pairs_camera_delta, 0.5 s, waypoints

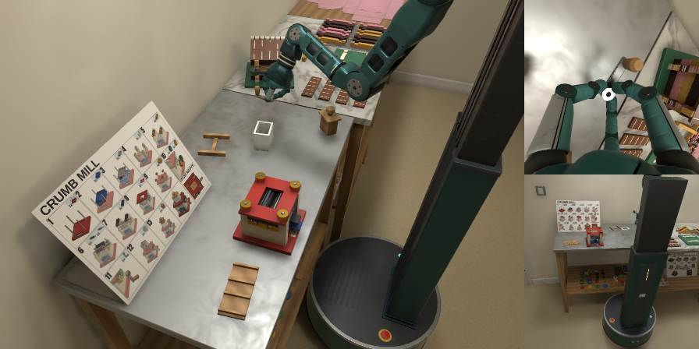R 27 -279 1386, -27 41 87, 38 -78 49, 14, tips 0 -17 151, 8 5 151, -16 9 151. Base. Camera 1700, 0 -72 -69

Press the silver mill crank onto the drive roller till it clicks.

position x=-19 y=+27 z=-92 rotation rx=-11.5 ry=+13.7 rz=+5.0 grip=-14 thumb thumb_x=+0 thumb_y=+16 thumb_z=-8 index index_x=-17 index_y=-10 index_z=-11 middle middle_x=+19 middle_y=-13 middle_z=-11
